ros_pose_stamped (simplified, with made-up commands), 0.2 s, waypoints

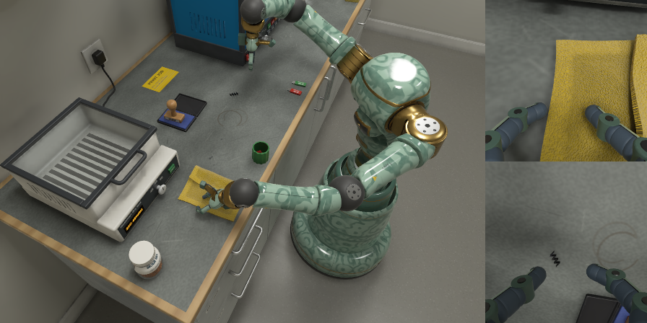R 399 -239 1001, 0 -1 -100, 44 90 0, 26, tips 0 -19 96, 0 18 96. L 661 103 865, 52 -48 -71, -67 -74 0, 25, tips 0 18 96, 0 -17 96. Camera 699 570 1629, -19 -58 -79, -95 32 -1
right_pose: {position: {x: 0.3993, y: -0.2394, z: 1.0007}, orientation: {x: 0.228, y: 0.974, z: -0.003, w: 0.002}}
right_gripper: {position: 0.0261}
right_thumb: {thumb_x: 0.0000, thumb_y: -0.0186, thumb_z: 0.0960}
right_index: {index_x: 0.0000, index_y: 0.0184, index_z: 0.0965}
left_pose: {position: {x: 0.6610, y: 0.1035, z: 0.8653}, orientation: {x: 0.862, y: -0.333, z: 0.357, w: 0.138}}
left_gripper: {position: 0.0246}
left_thumb: {thumb_x: 0.0000, thumb_y: 0.0180, thumb_z: 0.0963}
left_index: {index_x: 0.0000, index_y: -0.0175, index_z: 0.0963}

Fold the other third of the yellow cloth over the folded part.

right_pose: {position: {x: 0.3991, y: -0.2390, z: 1.0007}, orientation: {x: 0.227, y: 0.974, z: -0.003, w: 0.002}}
right_gripper: {position: 0.0260}
right_thumb: {thumb_x: 0.0000, thumb_y: -0.0175, thumb_z: 0.0959}
right_index: {index_x: 0.0000, index_y: 0.0186, index_z: 0.0964}
left_pose: {position: {x: 0.6624, y: 0.1058, z: 0.8561}, orientation: {x: 0.859, y: -0.341, z: 0.355, w: 0.142}}
left_gripper: {position: 0.0244}
left_thumb: {thumb_x: 0.0000, thumb_y: 0.0179, thumb_z: 0.0963}
left_index: {index_x: 0.0000, index_y: -0.0178, index_z: 0.0964}
